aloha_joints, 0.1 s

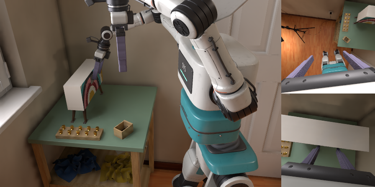R joints -39 114 19 83 105 -53 20, 513 -557 957, 31 -9 -95, -27 -96 0, 70. L joints 152 9 -114 75 -29 99 -123, 372 28 1275, 0 0 -100, 0 -100 0, 128. Torso joints 378. Base. Camera 386 891 1630, -7 -87 -49, -99 10 -4
[2.648, 0.150, -1.998, 1.306, -0.514, 1.724, -2.144, 1.00, -0.679, 1.986, 0.328, 1.453, 1.836, -0.926, 0.353, 0.55, 0.378, 0.000, 0.000, 0.000]

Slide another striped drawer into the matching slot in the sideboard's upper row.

[2.648, 0.150, -1.998, 1.305, -0.514, 1.724, -2.144, 1.00, -0.659, 1.969, 0.318, 1.476, 1.816, -0.920, 0.349, 0.58, 0.378, 0.000, 0.000, 0.000]
